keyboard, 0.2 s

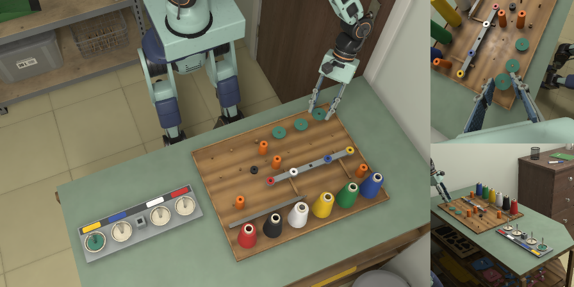R 310 1148 755, -22 89 -39, -87 0 49, 42. Base. Camera 1221, -2 87 48, 100 2 0

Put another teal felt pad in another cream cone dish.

> a36 r9 s23 e1 x4
